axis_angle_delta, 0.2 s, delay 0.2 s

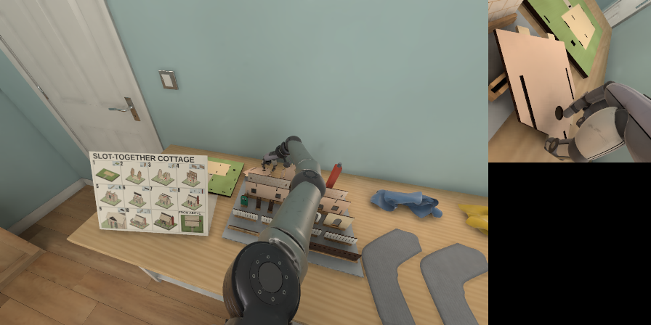R 117 -725 30, -3 -6 -100, 99 -14 -2, 20, tips 13 17 105, 13 62 106, 5 36 63, -9 34 55. Base. Head -75 40. Camera 72 -85 602, 20 -74 -64, -96 -27 0

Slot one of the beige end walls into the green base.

position: 0.1 0.3 -0.8; rotation: -0.11 -0.99 0.06 0.6; gripper: 2.0; thumb: 0.0 0.0 0.0; index: 0.0 0.0 -0.1; middle: 0.0 0.0 -0.1; ring: 0.0 0.0 -0.1
head: 0.1 0.0
